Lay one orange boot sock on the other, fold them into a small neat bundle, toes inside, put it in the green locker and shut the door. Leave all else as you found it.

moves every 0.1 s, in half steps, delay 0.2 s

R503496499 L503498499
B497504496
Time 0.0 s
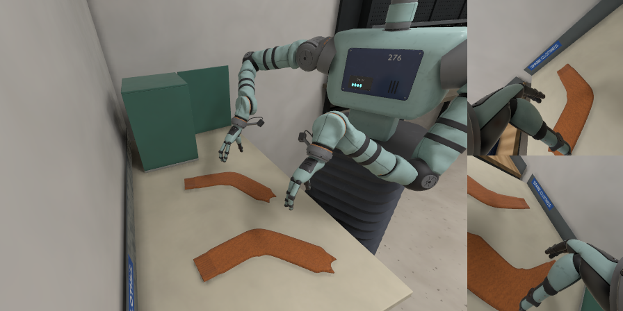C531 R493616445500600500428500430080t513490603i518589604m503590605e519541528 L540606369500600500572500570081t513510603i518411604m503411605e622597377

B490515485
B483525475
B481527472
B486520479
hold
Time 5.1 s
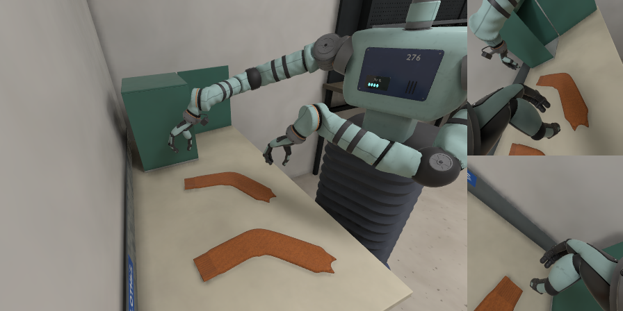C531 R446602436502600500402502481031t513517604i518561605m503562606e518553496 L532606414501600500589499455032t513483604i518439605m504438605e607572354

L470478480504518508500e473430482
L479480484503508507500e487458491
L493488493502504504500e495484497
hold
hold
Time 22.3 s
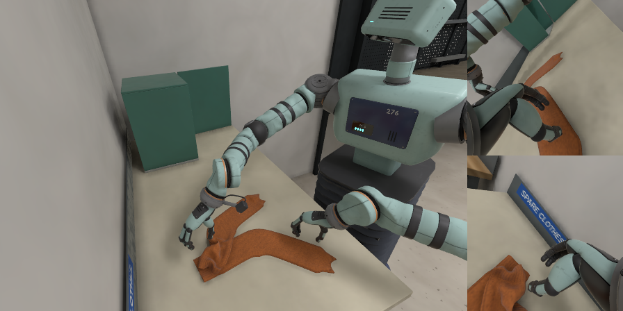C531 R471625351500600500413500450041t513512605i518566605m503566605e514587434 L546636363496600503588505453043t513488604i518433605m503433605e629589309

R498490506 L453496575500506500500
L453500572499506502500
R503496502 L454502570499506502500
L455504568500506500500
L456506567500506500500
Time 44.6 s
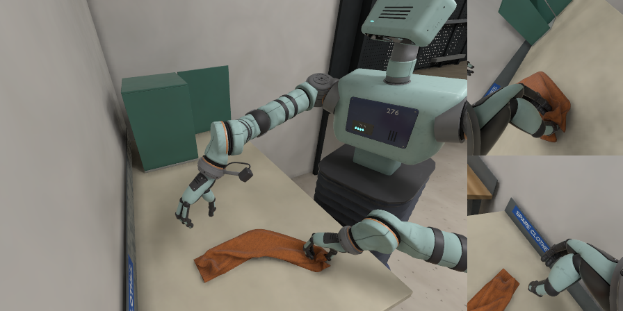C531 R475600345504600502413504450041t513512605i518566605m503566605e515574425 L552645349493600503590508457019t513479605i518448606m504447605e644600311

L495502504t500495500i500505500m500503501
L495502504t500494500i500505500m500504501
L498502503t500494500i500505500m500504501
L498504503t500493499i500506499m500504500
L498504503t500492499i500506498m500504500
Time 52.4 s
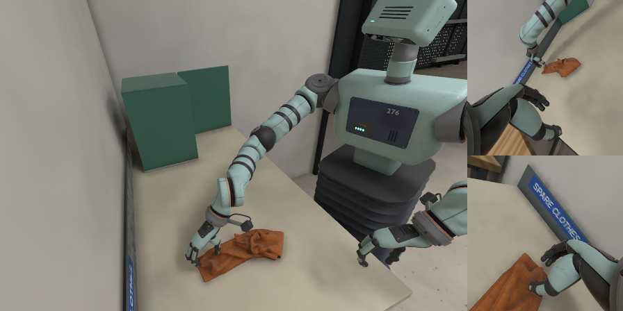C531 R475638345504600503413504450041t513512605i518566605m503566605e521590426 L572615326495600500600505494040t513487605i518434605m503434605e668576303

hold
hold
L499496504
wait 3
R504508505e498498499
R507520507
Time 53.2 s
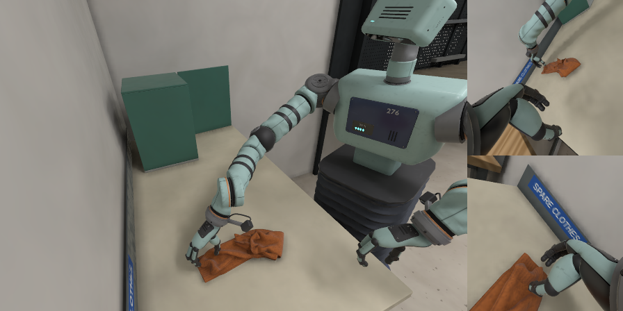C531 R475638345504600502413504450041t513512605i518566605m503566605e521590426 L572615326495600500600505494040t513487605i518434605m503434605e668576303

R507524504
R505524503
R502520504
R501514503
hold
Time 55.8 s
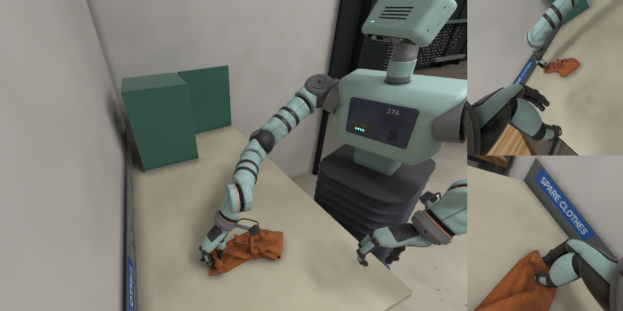C531 R480645348504600502414504450006t512528605i518547606m503547605e521595431 L572615326495600500600505494040t513487605i518434605m503434605e668576303

Rt501507498i499496499m500499499
Rt501514496i498492497m500497498
Rt502520493i498489495m500494498
Rt503522492i499488495
Rm501494498
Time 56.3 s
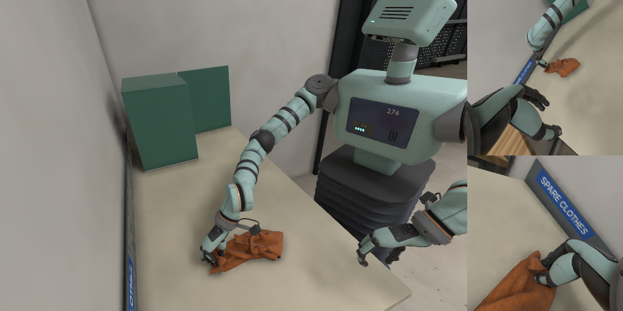C531 R481645348504600502414505450004t512528605i518543606m503546605e521595431 L572615326495600500600505494040t513487605i518434605m503434605e668576303

hold
R502498504t503523492i498489495
R506486506500502500500
R512468508500504500500m500494497
R524444511499506502500m500493497
R535430516499508502500t502522492
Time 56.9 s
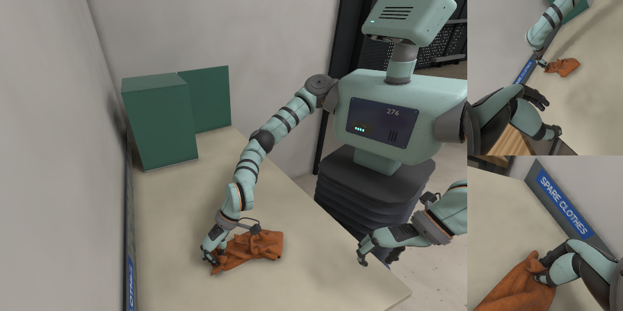C531 R481644348504600502413505451002t512529605i522542605m504545605e520595431 L572615326495600500600505494040t513487605i518434605m503434605e668576303

R544428520499510502500e490496512
R553436521499512502500t503522492e494500508
R563448525501514503500e505510503
R571462527501516503500e513520499
R577482529501518503500t503522492e521532497
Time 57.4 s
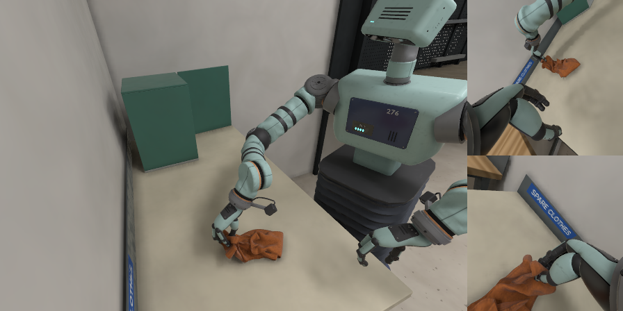C531 R491628352502600500409502458001t511530605i522541605m504546606e518596436 L572615326495600500600505494040t513487605i518434605m503434605e668576303

R578500530501520503500e532542495
R577520529501518503500m500492496e541548496
R571536527501516503500e544550498
R561550524501514503500e541548503
R546554518501512503500e532538506
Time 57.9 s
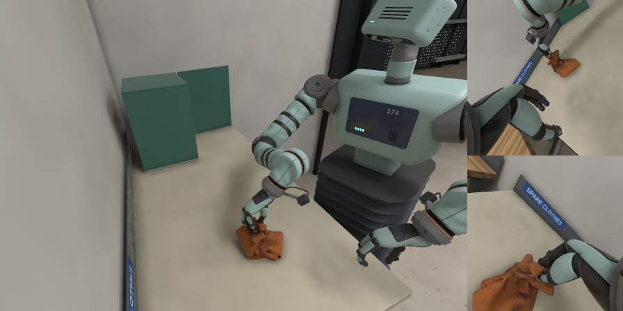C531 R511625359499600499404499473000t510531605i522541605m504546606e525606437 L572615326495600500600505494040t513487605i518434605m503434605e668576303

R528546512e520522506
R514530507500504500500e508510506
R508514506501502498500e502502501
hold
R501496503500500500500
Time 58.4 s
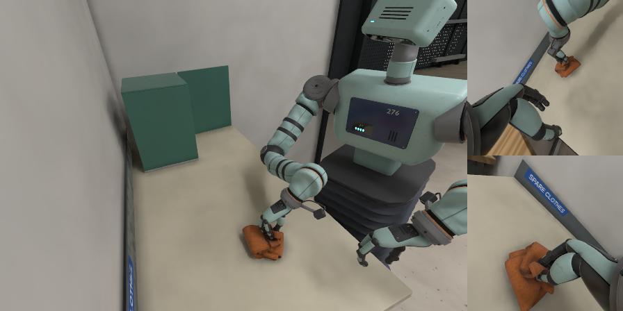C531 R522638363497600499402497482000t510531605i522541605m503546606e532615439 L572615326495600500600505494040t513487605i518434605m503434605e668576303

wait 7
Rm501491496
Rt504516494i495493497m501495497
Rt503502498i496505500m500505499
Rt503488500i497518501m500514500
Rt503484499i500519500m500512499
Rt503482500i499519499m500515500
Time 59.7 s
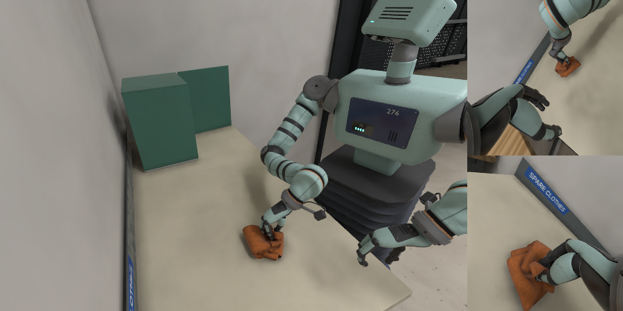C531 R522638363497600500402497482001t509531605i519543605m503547606e532615439 L572615326495600500600505494040t513487605i518434605m503434605e668576303

Rt501490499i499510499m500508499
Rt500497500i499504500m500505500
Rm500501500
hold
hold
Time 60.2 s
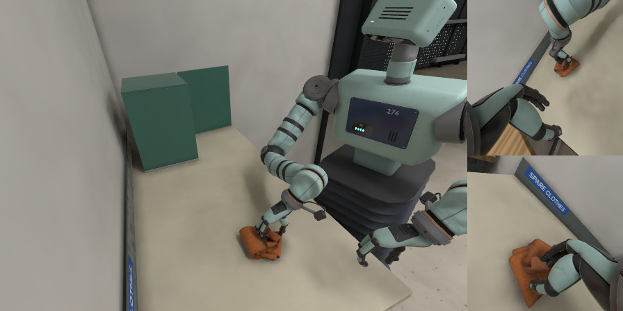C531 R522638363497600500402497482036t513515604i518564605m503564605e532615439 L572615326495600500600505494040t513487605i518434605m503434605e668576303

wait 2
R510494507
R522492510
R528492512
R529490514
R529490514
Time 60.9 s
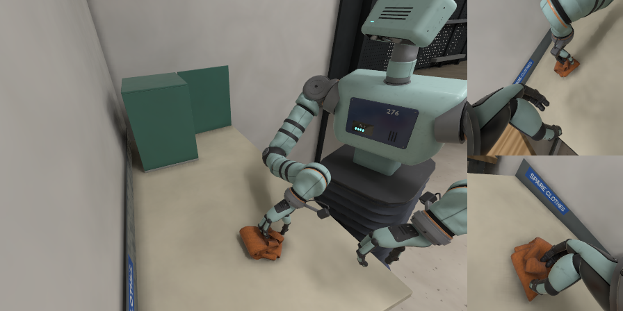C531 R525638364497600499402497482035t513515604i518564606m503564605e534616439 L572615326495600500600505494040t513487605i518434605m503434605e668576303

R530492513
R522488510
R510484507
R504476505
R499464502
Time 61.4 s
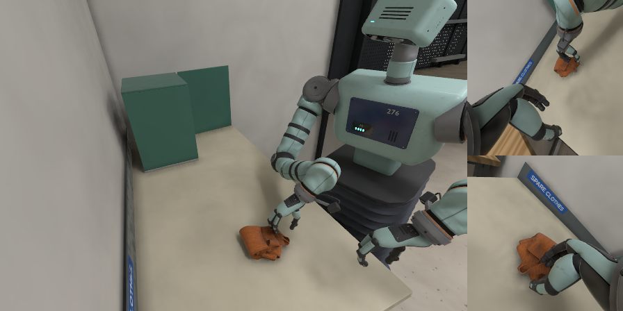C531 R532635367497600499402497482035t513515604i518564606m503564605e543622439 L572615326495600500600505494040t513487605i518434605m503434605e668576303

R478468500500504500500e517498482
R454480496501508498500e483484489
R440490494501508498500e453470495
R433494492499508497500e441464499
R444494494498508499500
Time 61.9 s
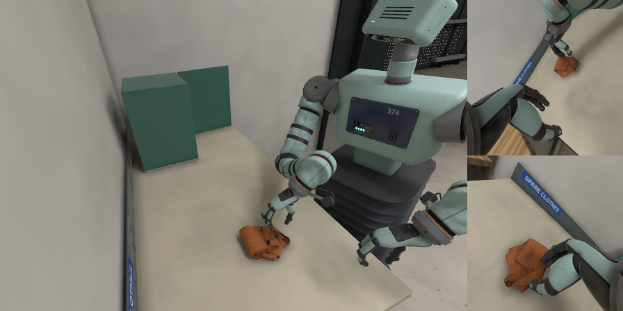C531 R524629366499600500401499487035t513515604i518563606m503564605e543620435 L572615326495600500600505494040t513487605i518434605m503434605e668576303

R463494497
R481494500500502500500
hold
hold
R501498503
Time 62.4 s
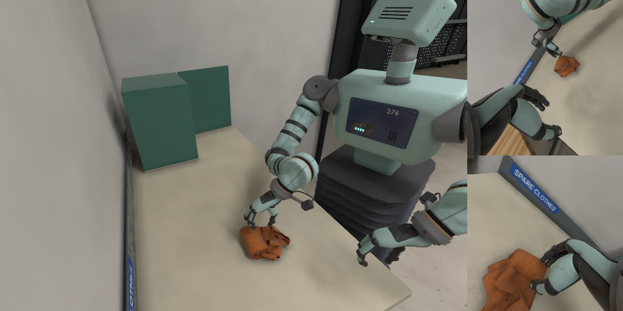C531 R514629364500600501400500491035t513515604i518563606m503564605e536616435 L572615326495600500600505494040t513487605i518434605m503434605e668576303

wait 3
Ri500501500
Rt500492501i500510499m500505500
Rt499477499i500525496m500519499
Rt499464493i500536491m500535493
Rt500463487i500533488m500540487
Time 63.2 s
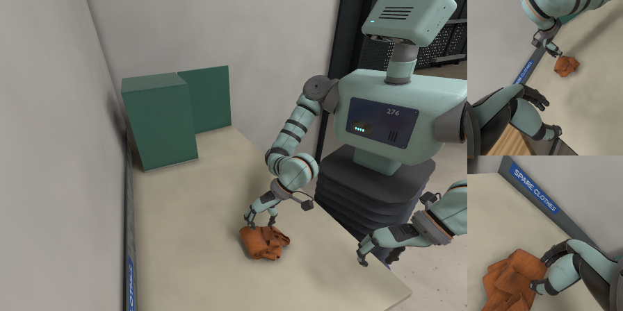C531 R514629364499600500400500491038t513514605i518565605m503564605e536616435 L572615326495600500600505494040t513487605i518434605m503434605e668576303

Rt500474487i500523489
Rt500485489i500513491
Rt501493493m500507495
hold
R501500503
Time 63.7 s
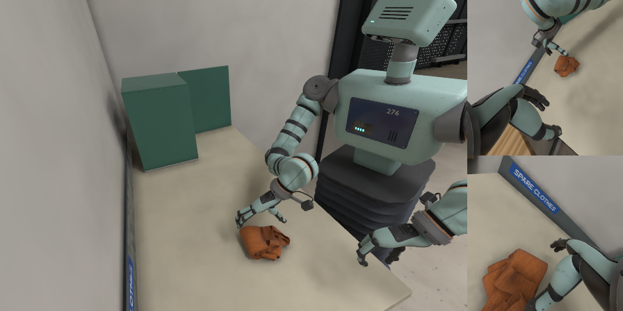C531 R514629364499600500400500491080t512472593i518607593m503607593e536616435 L572615326495600500600505494040t513487605i518434605m503434605e668576303

R503508502498496499500
R504522501498494499500
R506536499500492500500
R507546500500492500500e477492521
R504544501500494500500
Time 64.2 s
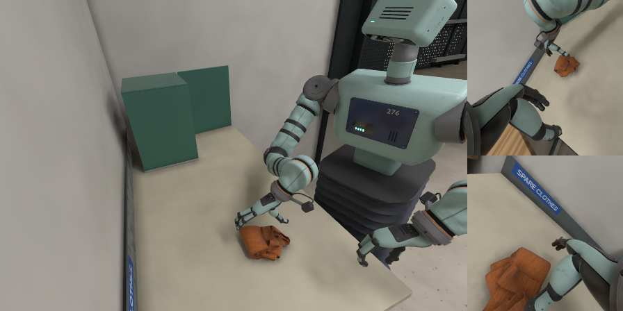C531 R515633364500600500401500488080t513469589i518610590m503611591e533615438 L572615326495600500600505494040t513487605i518434605m503434605e668576303

R501538503
R501536503
R502532504
R502524504
R501514503
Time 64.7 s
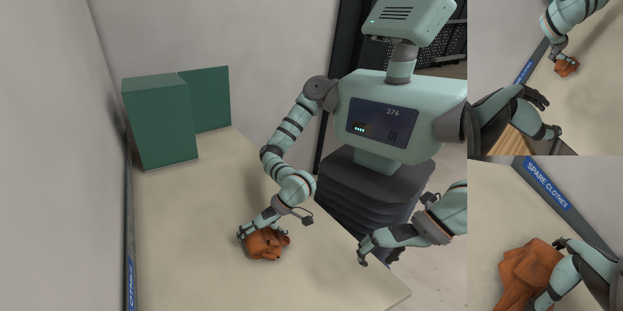C531 R516645364499600501401500484080t513469589i518610590m503611591e531615441 L572615326495600500600505494040t513487605i518434605m503434605e668576303

hold
hold
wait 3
R499498502
hold
hold
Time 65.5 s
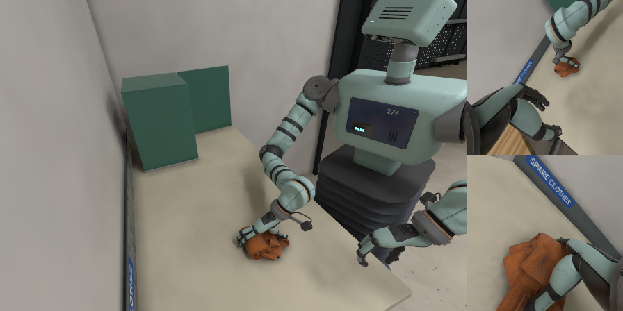C531 R516648364500600501401500484080t513469589i518610590m503611591e531615441 L572615326495600500600505494040t513487605i518434605m503434605e668576303

Rt500501501i500499501m500499501
R501494503t500506506i500494506m500493506
R501492503t500511509i500489509m500488509
R502492501t500511509i500488509m500488509
R502490501t500509506i500486509m500488508
R501490503i500486508m500488507
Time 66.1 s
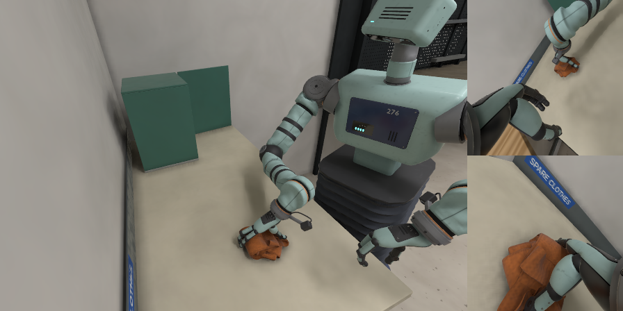C531 R515648364500600501401500484080t513473593i518605594m503606595e531615441 L572615326495600500600505494040t513487605i518434605m503434605e668576303

R501492503t500504502i500486506m500488505
R501494503t500505502i500485503m500487502
R501494503t500506503i500488501m500488501
R501494503t500508504i500491500m500489501
Rt500510504i500497500m500489501
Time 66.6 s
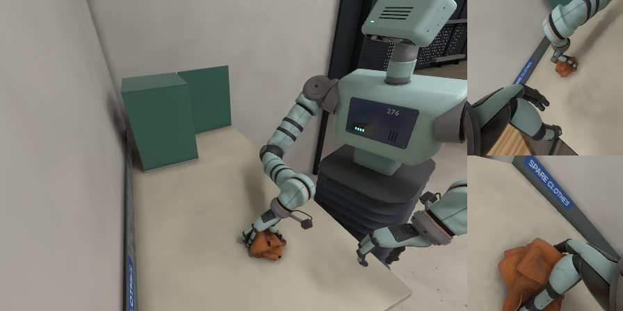C531 R515646364499600500401499484080t513483600i518584606m503589605e531615441 L572615326495600500600505494040t513487605i518434605m503434605e668576303

Rt500513503i500496500m500495500
R501494503t500512502m500495500
Rt500509501
Rt500506500i500501500m500499500
Ri500497500m500497500
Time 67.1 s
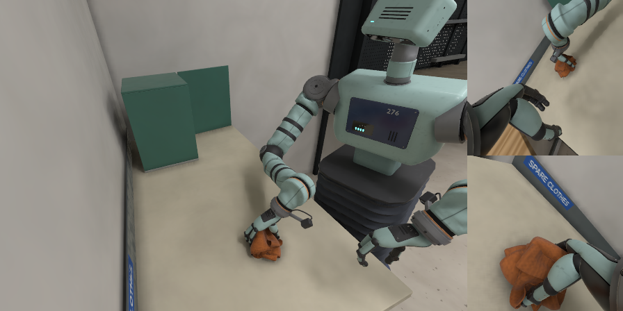C531 R515645364500600501401500484066t513497605i517575606m503576605e531615441 L572615326495600500600505494040t513487605i518434605m503434605e668576303

Rt500500499i500499500m500499500
Rt500503500i500498500
Rt500504500
Rt500505501i500497500m500498500
Rt500511500i500493500m500495499
R502494501t500501500i501500500m500499500
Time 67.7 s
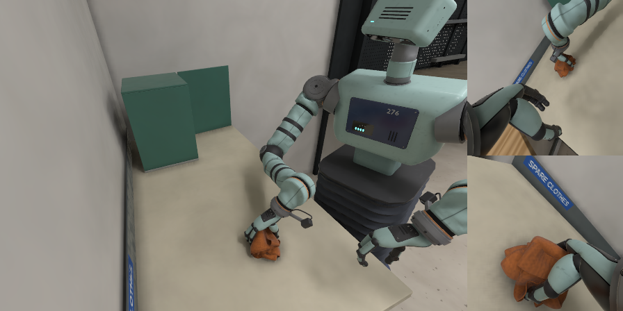C531 R515645364500600501401500484058t513502605i517573605m503573606e531615441 L572615326495600500600505494040t513487605i518434605m503434605e668576303

R501486503t500506500i500497500m500498500
R501474503t500497499i500504499m500503500e494492498
R501456503i500503500m500502500
R501440503499498502500t500496499i500504500
R502428501498492503500t500498500i500501500
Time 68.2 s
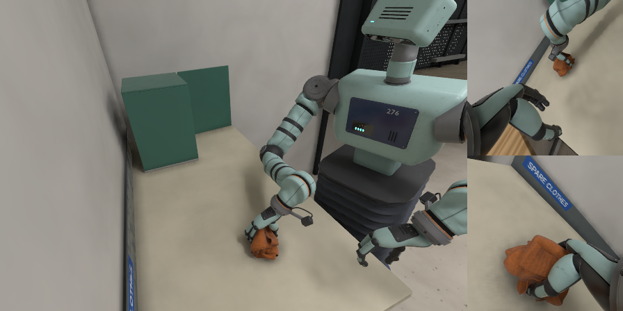C531 R516642364500600500401500484050t513508605i518570605m503571605e531615440 L572615326495600500600505494040t513487605i518434605m503434605e668576303

R501422503498488506500e494488487
R501436503498488506500t500501500e491486489
R501456503499492504500t500501500e493490493
R501476503501496503500
hold
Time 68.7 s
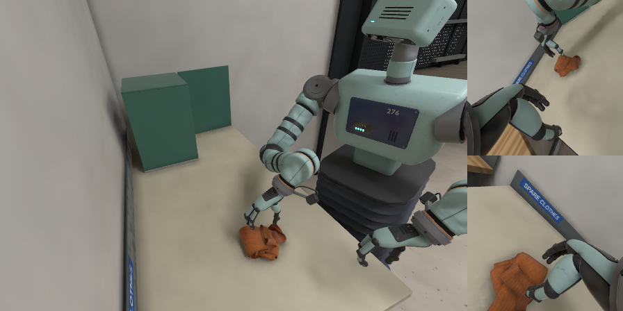C531 R515625363496600499403496477055t513505604i518573605m503573605e531613438 L572615326495600500600505494040t513487605i518434605m503434605e668576303

hold
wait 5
Rt500497500i500503500m500504500
Rt500491500i500508500m500509500
Rt500488500i500514500m500514500
Rt500483497i500515497m500516498
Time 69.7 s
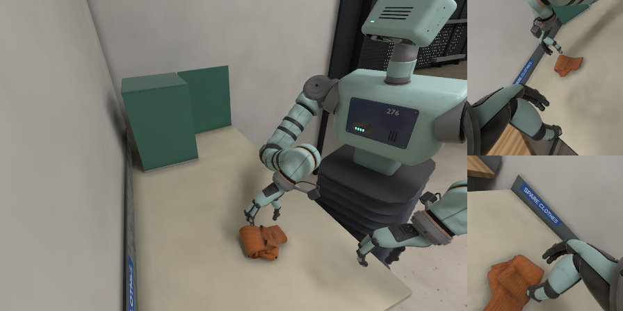C531 R515622363495600499403495475057t513504604i518574605m503575605e531612437 L572615326495600500600505494040t513487605i518434605m503434605e668576303

Rt500484495i500515494m500515496
Rt501484493i500518490m500517492
Rt498483490i500518488m500520488
Rt499485489i500512492m500515490
Rt500490491i500508493m500509493
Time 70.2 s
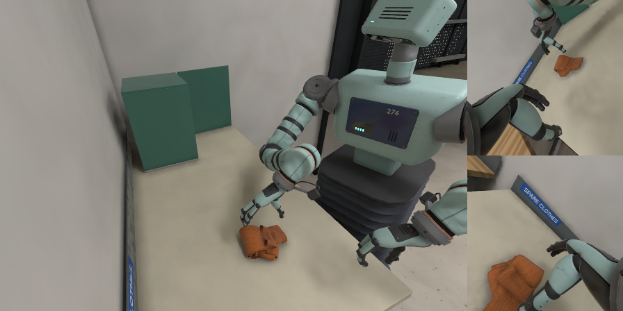C531 R515622363495600499403495475080t513482599i518598599m503598600e531612437 L572615326495600500600505494040t513487605i518434605m503434605e668576303

hold
Rm500502498
Rt500499499
R502504501498504499500
R501512498499512497500
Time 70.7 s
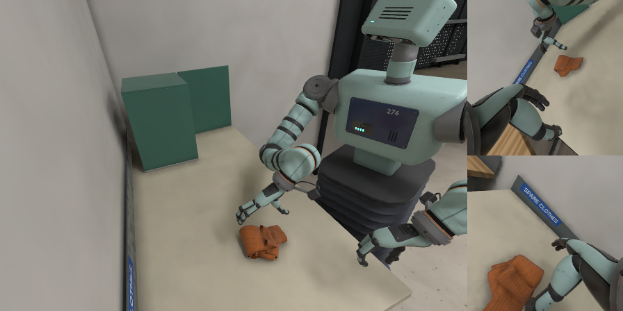C531 R515622363495600499403495475080t513469589i518610590m503610591e531612437 L572615326495600500600505494040t513487605i518434605m503434605e668576303

R500526493501522496500
R498538489501530496500
R498546489499532497500
R499550490499530497500
R499550494501522498500e505496489
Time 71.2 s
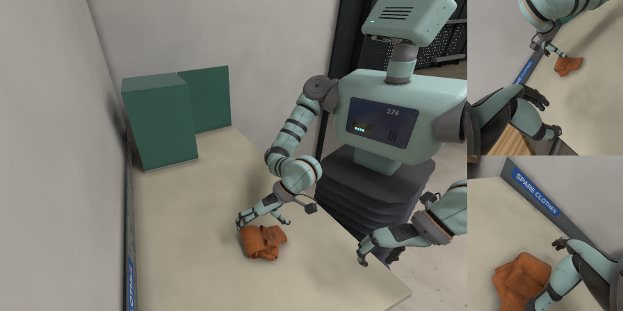C531 R515630361498600500400498493080t513469589i518610590m503611591e535614433 L572615326495600500600505494040t513487605i518434605m503434605e668576303

R500544500500510500500
R501542503
R501540503
R501530503
R501518503
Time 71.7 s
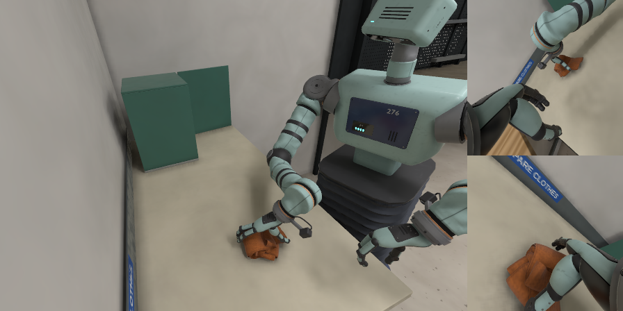C531 R515644360499600501400499507080t513469589i518610590m503611591e537615432 L572615326495600500600505494040t513487605i518434605m503434605e668576303

R501508503
R501500503
R501498503
hold
Rt500501502i500498502m500498502
Rt500507506i500492506m500492506
R501494503t500511509i500488509m500488509
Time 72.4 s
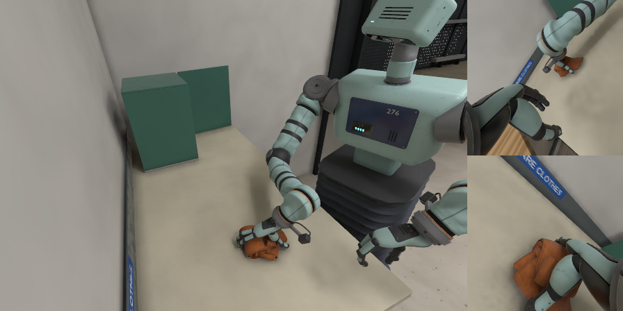C531 R515648360499600500400499506080t513469589i518610590m503611591e537615433 L572615326495600500600505494040t513487605i518434605m503434605e668576303

R501492503t500511508i500487509m500487509
R501492503t500508505i500488508m500488508
R502490501t500505503i500488507m500487507
R502492501t500504502i500488505m500486505
R501494503t500505502i500486503m500486503
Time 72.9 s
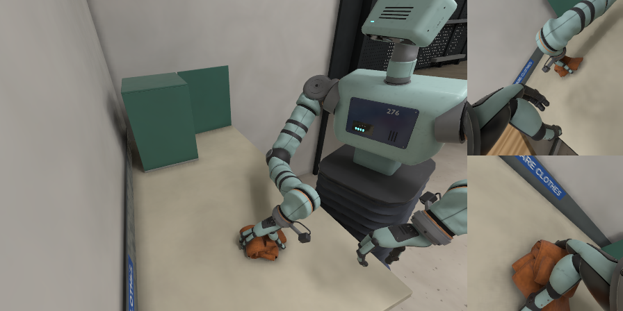C531 R515647360499600500400499506080t512480598i518596600m503600600e537615433 L572615326495600500600505494040t513487605i518434605m503434605e668576303

R502494504t500506503i500489501m500487501
R502494504t500507503i500490500m500490501
R501494503t500508504i500489500m500489501
Rt500510502i500487500m500487500
Rt500509501i500493500m500488500
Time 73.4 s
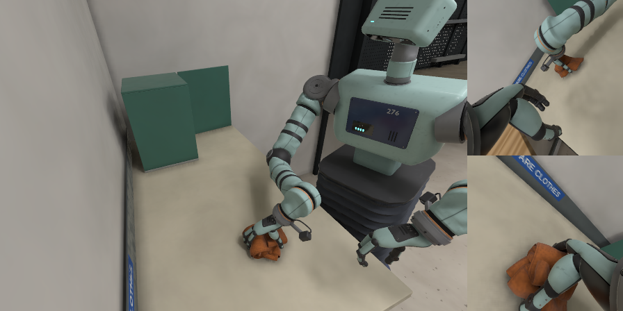C531 R515646360499600500400499506080t512487602i518579605m503582605e537615432 L572615326495600500600505494040t513487605i518434605m503434605e668576303

R501496503t500510501i500495500m500489500
R501494503t500512500i500497500m500495500
Rt500513500m500496500
Rt500512500
Rt500503500i500496500m500497500
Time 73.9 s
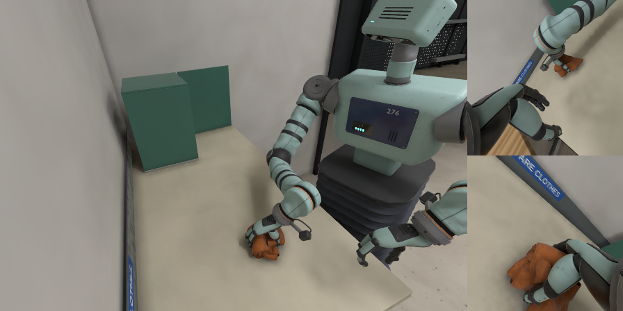C531 R515645359499600500400499506054t512501604i518567605m503567605e537615432 L572615326495600500600505494040t513487605i518434605m503434605e668576303

Rt501508500i500491499m500494499
Rt501514499i500487498m500491499
Rt501515498i500488498
Rt501510499m500493499
R501496503t500504499i500496500m500495500
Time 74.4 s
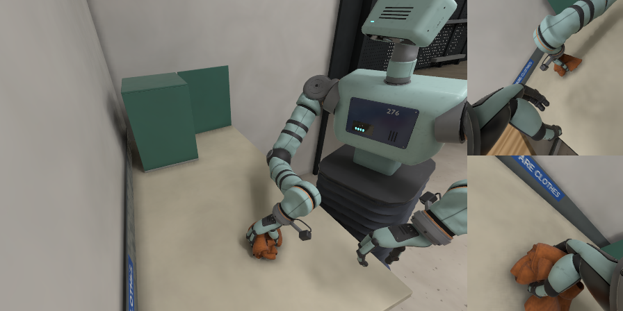C531 R515645359499600500400499506034t513513604i518559605m503561605e537615432 L572615326495600500600505494040t513487605i518434605m503434605e668576303

Rt500500501m500496500
Rt500499501
Rt500499500i500498500m500497500
Ri500498501
hold
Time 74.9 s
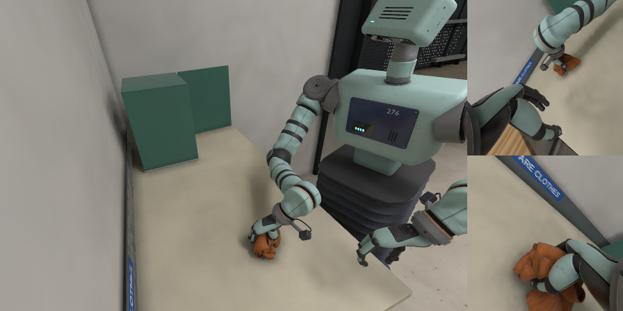C531 R515645359499600500400499506022t513519604i518552604m503554604e537615432 L572615326495600500600505494040t513487605i518434605m503434605e668576303

hold
Rt500501500
hold
R501494503
R501488503e495494497
R501478503e496494495
R501464503e501496491
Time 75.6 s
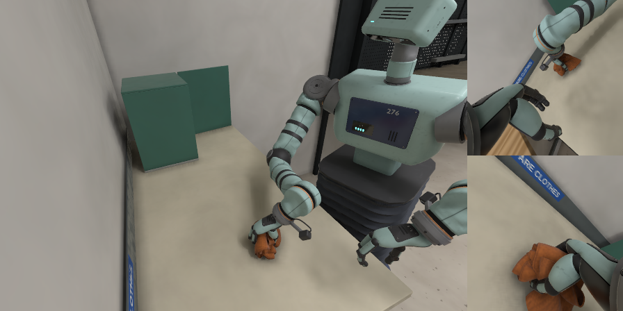C531 R515645360499600500400499506022t512517604i518552605m503552605e537615432 L572615326495600500600505494040t513487605i518434605m503434605e668576303

R501456503500498500500e504496491
R501450503500492500500e500494493
R502448501499486502500e492490497
R501450503499478504500e481488504
R502452504499472504500m500499501e472484510
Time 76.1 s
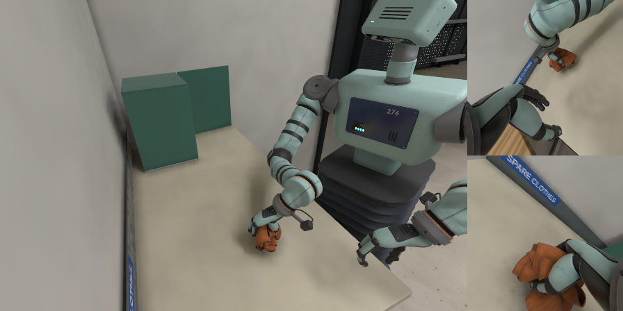C531 R515636360500600500400500504022t512517604i518551605m503552605e538614431 L572615326495600500600505494040t513487605i518434605m503434605e668576303

R501458503499472504500
R501466503501474503500t500501500
R501474503501480503500m500498500
R501482503499488502500
hold
